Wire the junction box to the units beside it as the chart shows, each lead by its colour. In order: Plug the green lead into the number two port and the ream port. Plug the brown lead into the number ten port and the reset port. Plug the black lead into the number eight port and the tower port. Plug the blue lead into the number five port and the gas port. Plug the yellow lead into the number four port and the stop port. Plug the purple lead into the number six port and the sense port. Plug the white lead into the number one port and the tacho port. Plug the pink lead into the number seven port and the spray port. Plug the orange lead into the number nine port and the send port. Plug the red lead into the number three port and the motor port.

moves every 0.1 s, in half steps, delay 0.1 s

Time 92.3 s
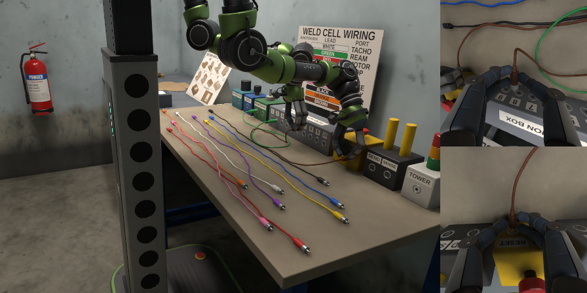C521 R598591486500600500455500589014t500483644i512514646m488514646e513516468 L568584526512594468465534587007t500514645i512490646m488490646e486512555

R484470458500532500500t500498501 L528502453
R485488450500542500500i500502501m500503501 L534504445
R486494448500544500500 L536510444
R487496446500546500500t500499501 L536520455
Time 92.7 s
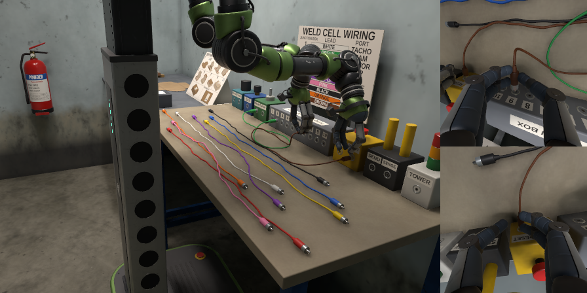C521 R595585480500600501469500595019t500481645i512518646m488518646e510516466 L572585519512594469465534587007t500514645i512490646m488490646e492509551

R487498446497546501500i500501500 L534528469
R487498450497542501500 L527532484t500478490i500520490m500518491
R488498458497538501500 L520532494t500475487i500522488m500521489
R491498467500528500500 L513526501t500472486i500524487m500523488
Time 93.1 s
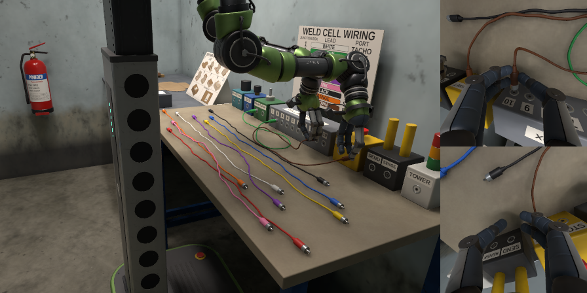C521 R594585471500600500494500600021t500480646i512519647m488519647e510516466 L578589513512594469465534587007t500514645i512490646m488490646e501504546

R493498477500520500500 L507518503
R495498487500512500500 Lt500478490i500520490m500519491
Lt500481492i500517492m500516492
hold
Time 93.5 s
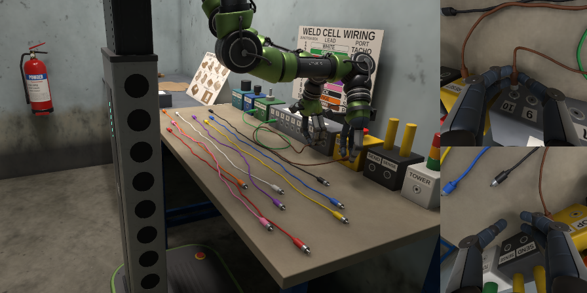C521 R593585466500600500508500600022t500480646i512519647m488519647e511516465 L580593513512594468465534587007t500514645i512490646m488490646e505501545

hold
hold
L500502504499504497500
L502504505500506496500
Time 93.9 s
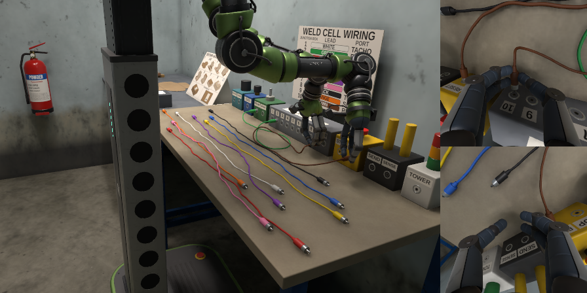C521 R593585466500600500509500600022t500480646i512519647m488519647e511516465 L580593513512594468465534587007t500514645i512490646m488490646e505501545

L506506507502508496500
L506506507502506496500
L508504506502504496500
L508502506
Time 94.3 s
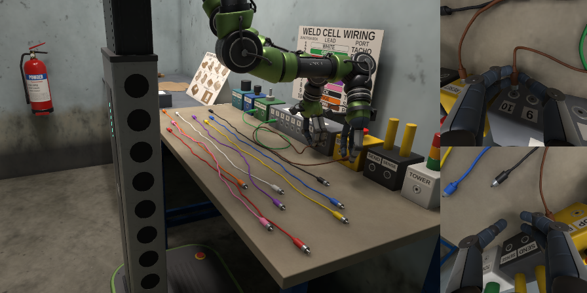C521 R593585466500600500509500600022t500480646i512519647m488519647e511516465 L581594513513594468469534589007t500514645i512490646m488490646e506501545

L506500505
L506498505
L505498504
L505498504
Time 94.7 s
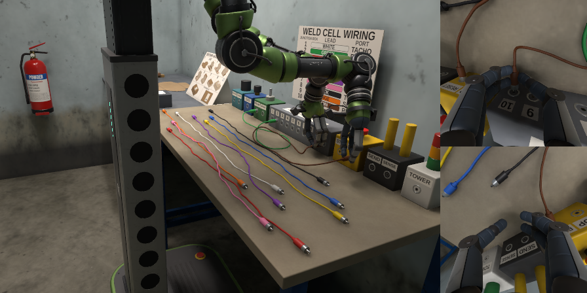C521 R593585466500600500509500600022t500480646i512519647m488519647e511516465 L583595514513594469470534589007t500514645i512490646m488490646e507500545

L506498505t500478489i500519490m500518491
L506498507t500475487i500522488m500521489
L507498508t500473485i500524487m500523488
L509498509
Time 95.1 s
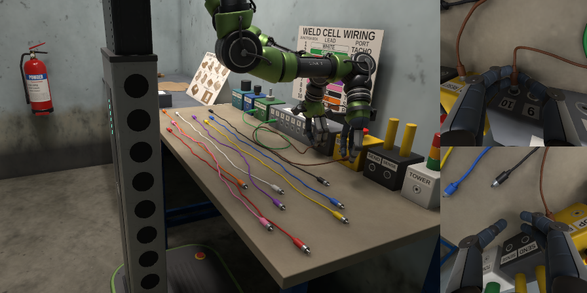C521 R593585466500600500509500600022t500480646i512519647m488519647e511516465 L583595514513594469470534589007t500514645i512490646m488490646e508499545

L509498509
L510496507
L512496508
L513496510
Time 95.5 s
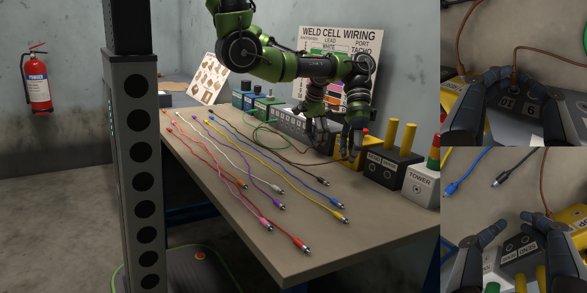C521 R592585466500600500509500600022t500480646i512519647m488519647e511516465 L584594515513594468470534589006t500514645i512490646m488490646e509499544

L515496511
L517496512
L515496511
L515496511t500472484i500522489m500522489
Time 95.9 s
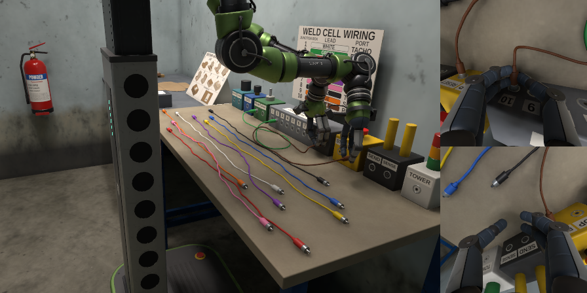C521 R593585466500600500509500600022t500480646i512519647m488519647e511516465 L585594515513594468470534589006t500513644i512490646m488490646e511498544

L512498508
L506498505
L501500503
L497500501
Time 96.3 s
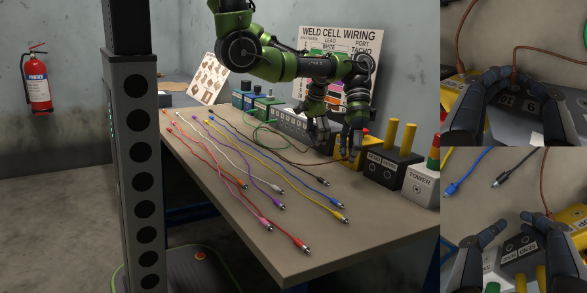C521 R592585466500600500509500600022t500480646i512519647m488519647e511516465 L585594515513594468470534589006t500513644i512490646m488489646e511497544

L499500502
L503500503
hold
hold
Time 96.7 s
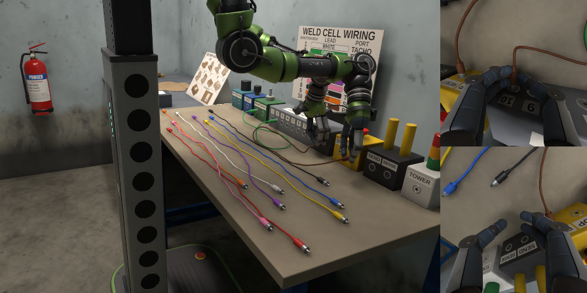C521 R593585466500600500509500600022t500480646i512519647m488519647e511516465 L585594515513594468470534589006t500513644i512490646m488489646e510498545

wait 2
Lt500478489i500517492m500517492
Lt500492497i500506498m500506498
Lt500501500i500499500m500499500
Lt500502500i500498500m500498500
Lt500503500i500498500m500497500
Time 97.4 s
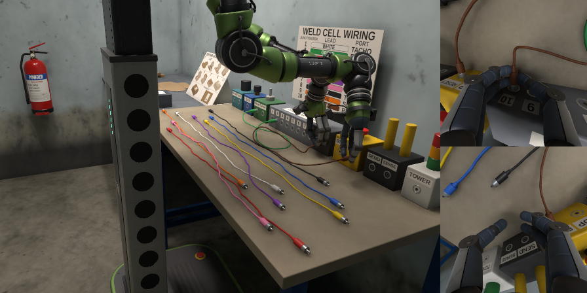C521 R593585466500600500509500600022t500480646i512519647m488519647e511516465 L585594515513594468470534589009t500514644i512488646m488488646e510498545

Lt500503500i500498500m500497500
Lt500503500i500499499
Li500499499
L494496499t500499500
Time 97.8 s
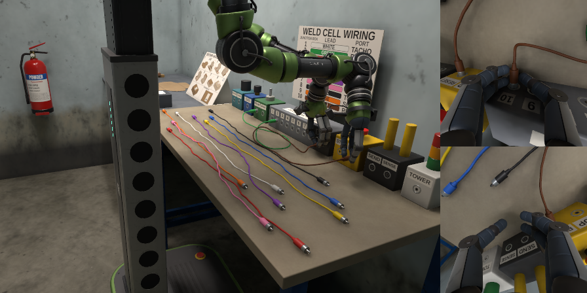C521 R593585466500600500509500600022t500480646i512519647m488519647e511516465 L586595516513594469470534589016t500518645i512485647m488485646e510498544

R496498500 L492486499
R496500500500502500500 L487474499t500499500i500498500m500498500
R494500499500506500500 L477454507500496500500t500501501
R491502500500510500500 L464442521502490501500t500502501i500498501m500498500
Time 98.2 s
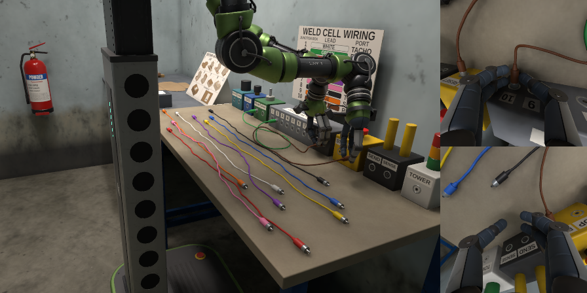C521 R593585466500600500509500600022t500480646i512519647m488519647e511516465 L585593515514594469469534589016t500517645i512484646m488484647e509499545

R488502501501514498500 L446452552504480502500
R487504501503518499500 L430470583505470502500m500499500
R485506500503522499500 L420488604506462505500t500501500
R483508499503524499500 L416496614508458506500
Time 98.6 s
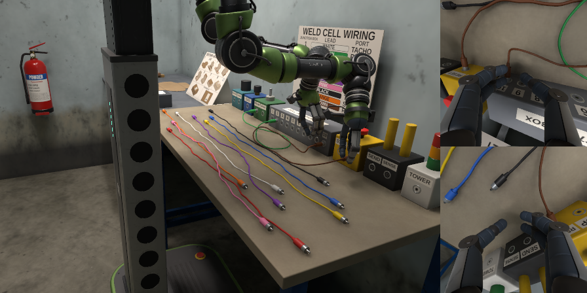C521 R591586466500600501516499599022t500480646i512519647m488519647e510516465 L578586522516595472462532586020t500519645i512482647m488482647e496507550

R483508499503526499500 L415500615507456508500
R481510498503526499500 L414502617507456508500
R481508498503528499500 L413502616506456507500
R481508498503528499500 L413502616506456507500
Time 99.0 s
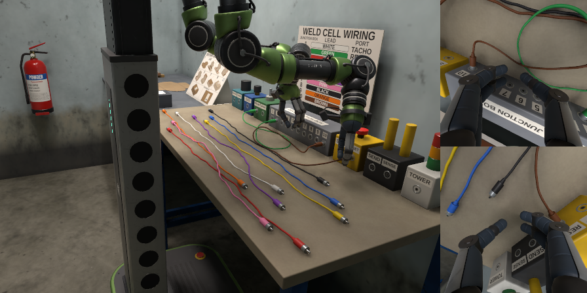C521 R589587466501600502529497596022t500480646i512519647m488519647e510516465 L565585540518596479441527576021t500520645i512482647m488481647e482513558

R481508498503526499500 L413502615506456507500
R481508498503526499500 L413502615506456507500
R481508498503526499500 L413502615504456506500
R481508498503528499500 L413502615505456504500
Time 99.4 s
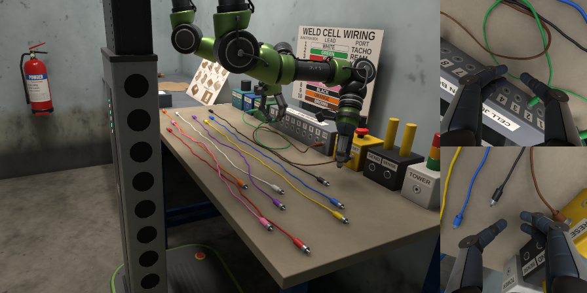C521 R586589465502600504543496590022t500480646i512519647m488519647e509516464 L551586559519597487423523560021t500520645i512482647m488481647e469516563

R481508498503528499500 L415502615503456503500
R482510496503526499500 L415502615503456503500
R481510498503526499500 L413500615501456503500
R481510498503526497500 L413500615501456503500
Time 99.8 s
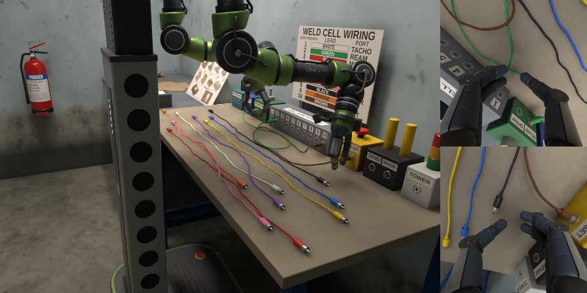C521 R584590465503600505557494582022t500480646i512519647m488519647e508516464 L538586578519598492410521539021t500520645i512482647m488481647e458516564

R481508498503528497500 L413502615501456503500
R482508496503528497500 L415502615502456505500
R482508496501528498500 L415502615502456505500
R481508498501526498500 L415502615502456505500
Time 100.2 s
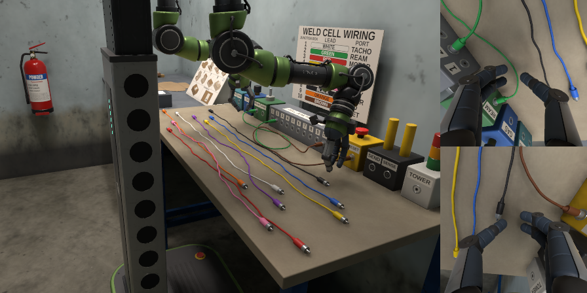C521 R581592465505600506569492572022t500480646i512519647m488519647e506516464 L524586597519598497403520516021t500520645i512482647m488481647e452516562

R481508498501526498500 L415502615502456505500
R481510498503526497500 L415502615502458505500
R482510496503526497500 L417500616499456506500
R481508498502526496500 L417504616499458506500
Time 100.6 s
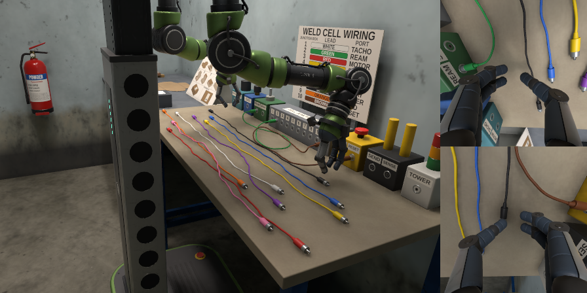C521 R578593464507600506578491561022t500480646i512519647m488519647e504516463 L511587616517599501402517492021t500520645i512482647m488481647e454516561

R483508499501524498500 L420514609500458511500
R484508497501522498500 L428528601498460514500
R486506498501520498500 L443538584495464520500
R488504497501516498500 L454542567493472521500
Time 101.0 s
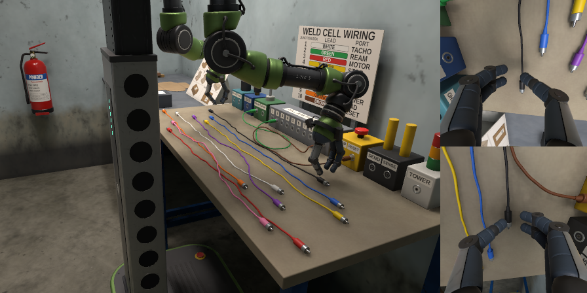C521 R576595464510599505586489550022t500480646i512519647m488519647e502516463 L498589634512599503406512469021t500520645i512482647m488481647e460516567

R492502499501512498500 L469536545494480519500
L479524528496488514500
hold
R498500499 L494504504498496504500
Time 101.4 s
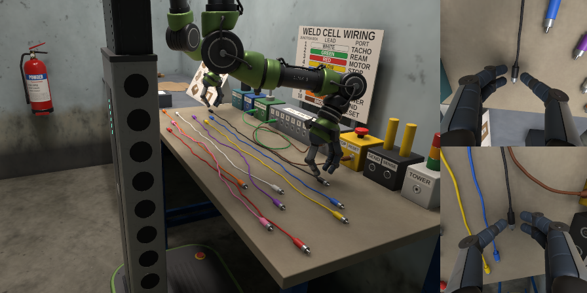C521 R574596464511599505589488543022t500480646i512519647m488519647e501516463 L492595643502600500410502456021t500520645i512482647m488481647e465515578

L497502501499498502500
hold
hold
hold
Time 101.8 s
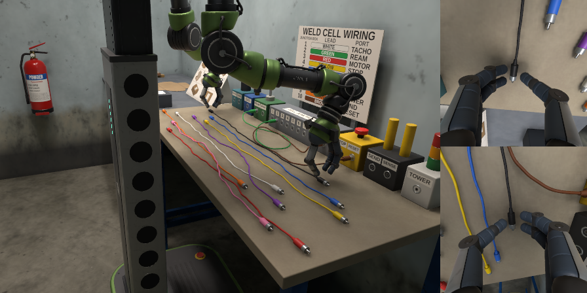C521 R574596464511599505590488543022t500480646i512519647m488519647e500516463 L491596643500600500411500455021t500520645i512482647m488481647e466515580

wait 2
R499500497 L499498497
hold
L500498496
R499500497 L499498497
hold
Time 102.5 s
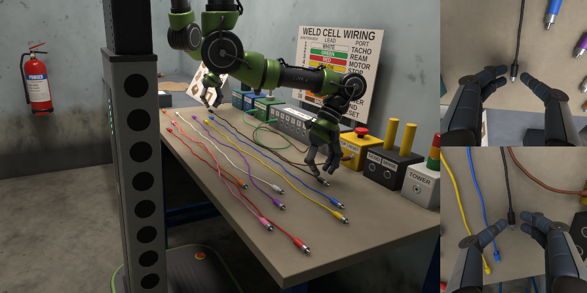C521 R574596464511599505590488543022t500480646i512519647m488519647e501516463 L491596643500600500411500455021t500520645i512482647m488481647e466515580

hold
R499506497499502502500 L499506497
R500514496498502505500 L498516495
R500528496495500511500 L498528495
R500536496493500516500 L498536495
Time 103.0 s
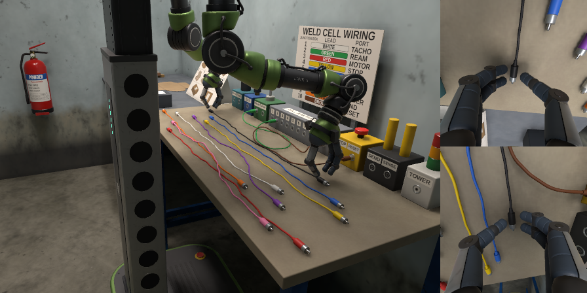C521 R574597464510599504590489542022t500480646i512519647m488519647e502516463 L491597643500600500411500455021t500520645i512482647m488481647e466515580

R499536497493500516500 L499534497
R501528498494500513500 L499528497
R499518497 L499518497
R499512497498500504500 L497512497i500499500
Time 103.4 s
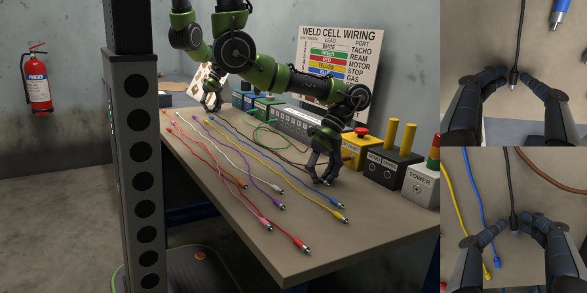C521 R574602463501600501591498542022t500480645i512519647m488519647e509516464 L491602643500600500411499455021t500520645i512482647m488482646e467514581

Rt500504500i500495500m500495500 Lt500496500i500505500m500504500
Li500504500
Rt500504500
Rt500504500i500495500m500495500 Lt500496500i500504500m500504500
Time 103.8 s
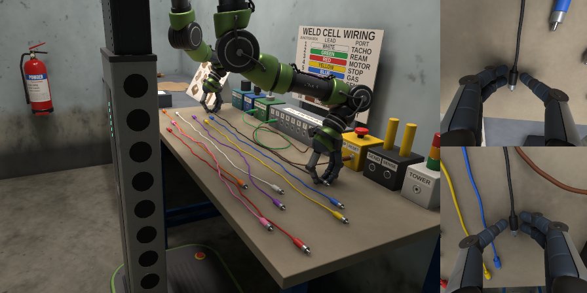C521 R574602463500600500591500542018t500482645i512517647m488517647e511516464 L491602643500600500411500455018t500519645i512484646m488483646e467514581

Rt500504500i500495500m500495500 Li500504500m500504500
Rt500504500i500495500m500495500 Lt500496500i500504500m500504500
Rt500499500i500495500m500495500 Lt500496500i500504500m500504500
Rt500510496i500492497m500492497 Lt500496500i500504500m500504500
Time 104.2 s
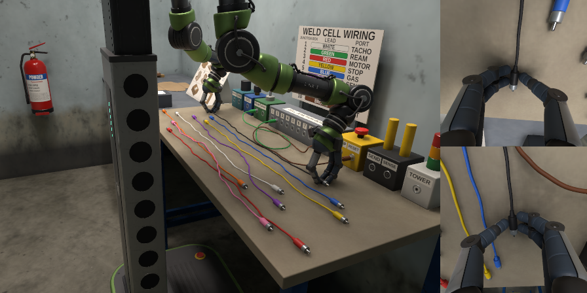C521 R574602463500600500591500542013t500484646i512513647m488513647e511516464 L491602642499600500411499454013t500517645i512487646m488487646e467514581

Rt500522489i500484492m500484492 Lt500501500i500504500m500499500
Rt500531483i500478489m500478489 Lt500494498i500504499m500504499
Rt500529484 Lt500482493i500512495m500512495
R494508499t500527485 Lt500472486i500520490m500520490
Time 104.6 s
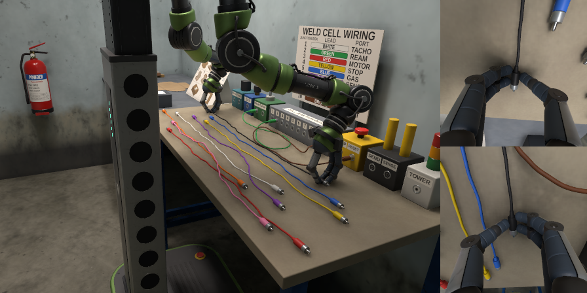C521 R575602463500600500591500543008t500486644i512511645m488511645e511516464 L491602643499600500411499455012t500518645i512490646m488488646e467514582

R494504499501500498500 L499504497501500498500t500471484i500522488m500522488
R494496499502500496500 L499492497502500496500t500473485m500522489
R496482500504500491500 L500470496503500493500t500474486
R498460499509500484500 L504440495506502487500
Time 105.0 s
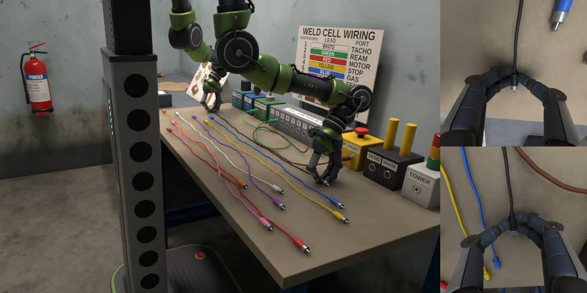C521 R575602463501600500591499543008t500486644i512511646m488511646e509516464 L491602643500600500411500455006t500514644i512491645m488490645e467515581

R504440495512494479500 L514424478507508484500t500479490i500517492m500518492
R512426488512486477500 L533430451508520482500t500482492i500515493m500515493
R522434481507474484500t500525486i500477488m500477488 L550448422507532485500t500479490i500517492m500518492
R529456474502466496500 L565468400505540489500t500476488i500519490m500520490
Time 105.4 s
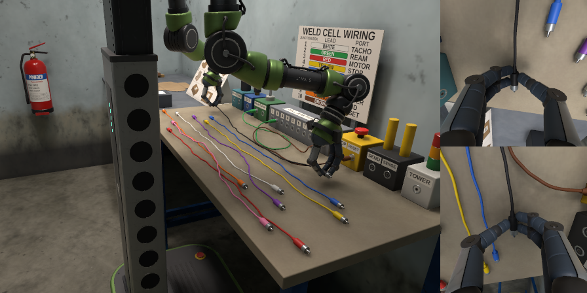C521 R576594463511599506589488545008t500487643i512512646m488512646e501517463 L494593640508600503410509458007t500514644i512491645m488490645e463516573

R535478472495460506500 L572484388501546494500t500474486i500521489m500522489
R535490470490458513500 L575492382500548496500
R535494470487456514500 L576496380500550496500
R534494469488456512500 L574496380500550496500
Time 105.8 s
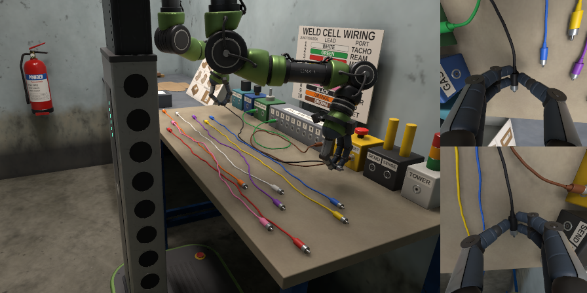C521 R581589459509599507578488562008t500487643i512512646m488511646e504516463 L505588623513599503403513481006t500514644i512491645m488490645e457516563

R534494469490454508500 L572496379498550495500
R534494469490454507500 L572496379498548495500
R534494467494452504500 L574496380497548497500
R534494467495452502500 L576496380497550497500
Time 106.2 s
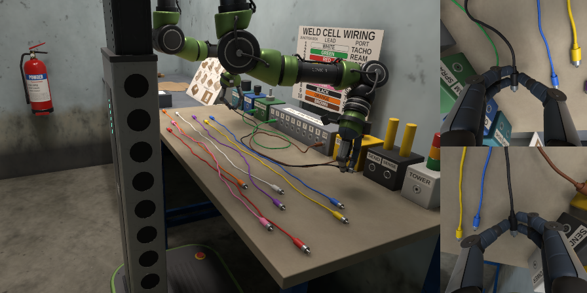C521 R586588454502600503560497580008t500487643i512512646m488511646e511516463 L517588604515599499401515508006t500514644i512491645m488490645e452516561

R535496465497452501500t500525487 L578496379497550497500
R535494465497452501500 L576496379497550497500
R535494465497452501500 L576496379497548497500
R534494467498452499500 L576494379497548497500
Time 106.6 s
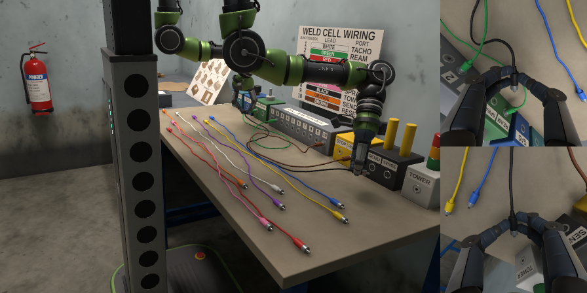C521 R592587448500600501536499593008t500487643i512512646m488511646e514516463 L530587585515599495408516535006t500514644i512491645m488490645e454516564

R534494467498452499500 L576494380498550499500
R534494467499452497500 L577494381499550502500
R535494465499452497500 L576494380501550503500
R534494467499452497500 L576494380502548505500
